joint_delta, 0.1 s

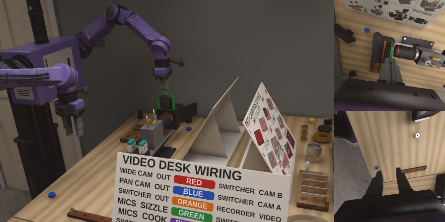R joints 142 74 39 118 70 101 -83, 431 -340 251, 0 -1 -100, 100 -1 0, 36. L joints 130 5 28 74 132 74 9, 592 124 254, 1 0 -100, 1 -100 0, 5. Torso joints 810. Base. Camera 1199 -1226 755, -38 85 -37, 92 38 -8

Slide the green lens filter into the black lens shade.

R499499500499501499500500 L489500499501499485508495 B500500500
